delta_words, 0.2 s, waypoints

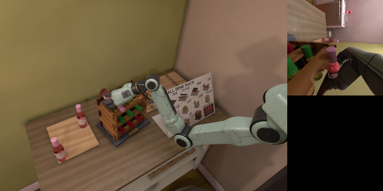R -127 745 725, -54 63 55, -71 0 -70, 54, tips 19 19 149, 30 92 150, 8 93 150, -14 48 78. Base. Camera 1012, 4 70 72, 100 -6 0

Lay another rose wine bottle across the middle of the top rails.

R right 7 up 8 near 7 close 1t500500500i500500500m500500500r500500501 B500500500
